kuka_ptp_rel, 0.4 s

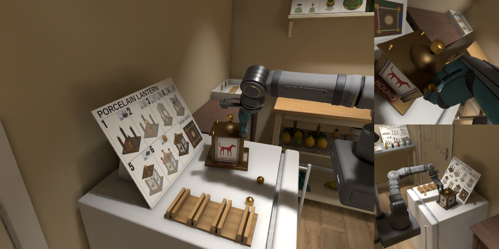R joints 95 -69 89 91 35 78 73, 466 137 133, 0 1 -100, 24 -97 -1, 13, tips 14 27 104, 16 53 105, 3 50 104. Torso joints 542. Base. Camera 344 825 459, 39 -83 -40, -91 -41 -3

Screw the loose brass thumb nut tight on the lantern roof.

PTP_REL {A1 8.90, A2 2.22, A3 6.11, A4 -10.82, A5 -2.88, A6 12.16, A7 18.50}
GRIP(0.3)
SET_thumb({thumb_x -2.1, thumb_y -11.8, thumb_z 5.0})
SET_index({index_x 0.2, index_y 7.2, index_z 3.1})
SET_middle({middle_x 0.0, middle_y 3.5, middle_z 1.6})
